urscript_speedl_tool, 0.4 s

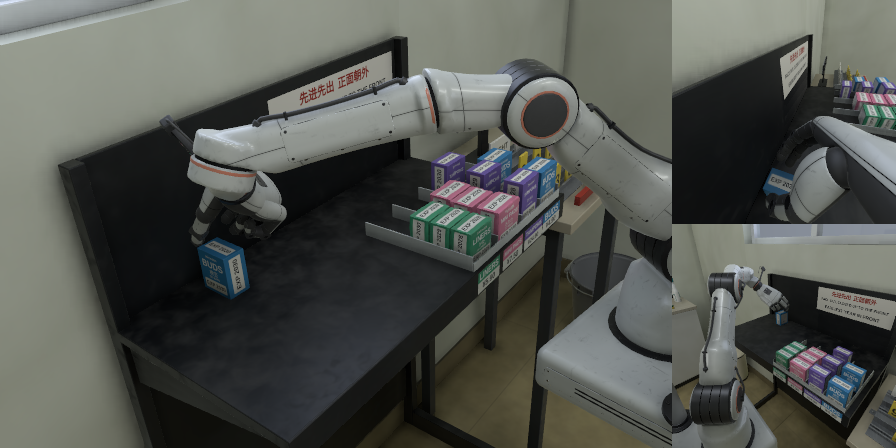R -248 526 974, -55 78 29, 58 11 80, 57, tips 21 27 177, 34 105 178, 9 105 178, -14 57 93, -30 55 85. Base. Camera 651, -4 48 88, 100 8 0

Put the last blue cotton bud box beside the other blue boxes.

speedl(in_tool([-0.012, 0.003, 0.016, -0.01, 0.00, 0.00]), a=5)
rq_move(138)
set_thumb([0.000, -0.012, 0.000])
set_index([0.000, 0.012, 0.000])
set_middle([0.000, 0.013, 0.001])
set_ring([0.000, 0.000, 0.000])
set_little([0.000, 0.000, 0.000])
set_base([0.000, 0.000, 0.000])
